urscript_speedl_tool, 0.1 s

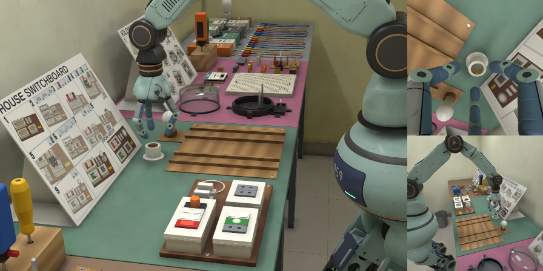R -142 527 1293, 0 100 0, -99 0 16, 52, tips 0 -34 147, 29 17 146, -30 17 147. Base. Camera 611, -1 39 92, 100 3 0

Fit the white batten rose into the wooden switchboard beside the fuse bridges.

speedl(in_tool([-0.016, 0.016, 0.073, 0.01, -0.04, 0.08]), a=5)
rq_move(162)
set_thumb([0.000, 0.000, 0.000])
set_index([0.000, 0.000, 0.000])
set_middle([0.000, 0.000, 0.000])
set_base([0.000, 0.000, 0.00])
